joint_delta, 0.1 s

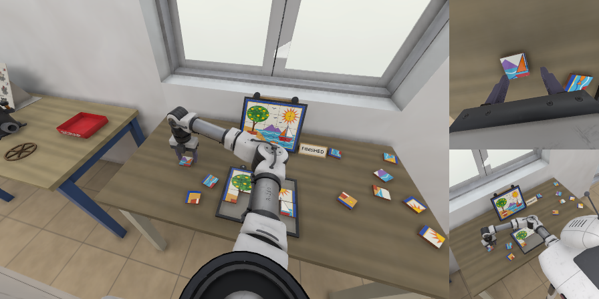R joints 9 80 -86 86 -100 93 74, 714 321 46, -1 0 -100, 4 -100 0, 66. Torso joints 640. Base. Camera 248 21 634, 68 18 -71, 26 -97 0

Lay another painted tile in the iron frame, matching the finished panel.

R472499500460494489488500 B500500500
